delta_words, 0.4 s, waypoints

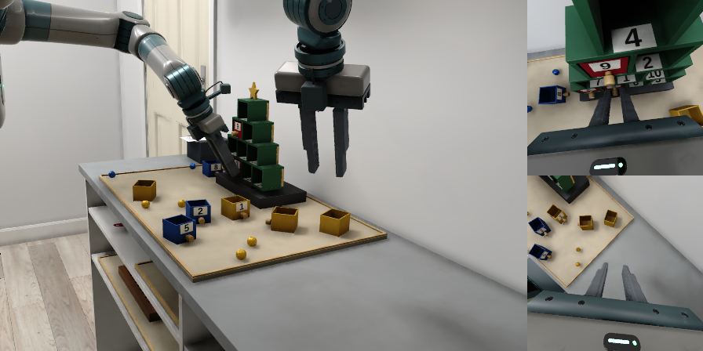R 108 188 763, 16 93 34, 91 0 -42, 34. L -73 324 1236, 44 87 25, 50 -1 -86, 21. Base. Camera 395, 1 26 96, 100 -3 0

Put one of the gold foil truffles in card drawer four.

R right 0 L left 7 up 1 near 4 tipaway 0 B500500500
